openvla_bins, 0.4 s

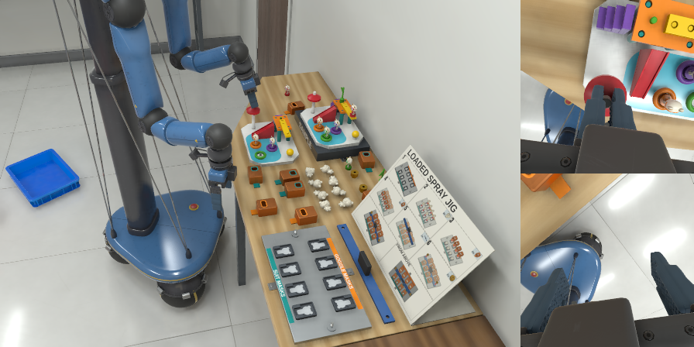R -118 67 1456, -1 77 64, -23 62 -75, 94. L -25 -273 1814, 24 71 66, 20 63 -75, 10. Base. Camera 1894, 1 -76 -64

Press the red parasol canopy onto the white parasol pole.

128 128 128 128 128 128 255 129 135 135 128 128 128 1 128 128 128
